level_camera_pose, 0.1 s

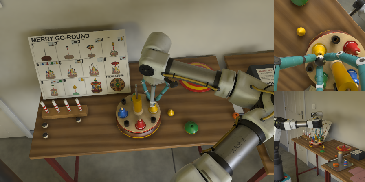R 32 845 558, -2 100 -1, -95 -2 -31, 18, tips 0 -14 199, 14 9 199, -13 8 199. Base. Camera 979, -4 81 58, 100 4 0
R508711389498600499405498469018t500500500i500500500m500500500 B500500500

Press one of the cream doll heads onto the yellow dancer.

R508713389496600499405496469003t500511496i483492494m518491493
